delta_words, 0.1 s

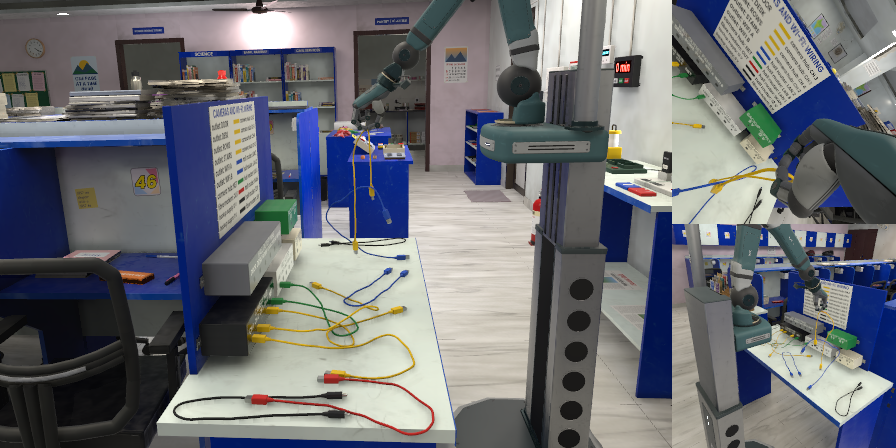R 87 132 1631, 1 99 17, -100 1 3, 0, tips 18 39 107, 19 52 108, 7 45 63. Base. Camera 546, -1 24 97, 100 3 0

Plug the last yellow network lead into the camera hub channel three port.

R left 2 down 20 away 15 tipaway 3 ccw 4 tipright 2t501507496i501494497m500500501 B500500500
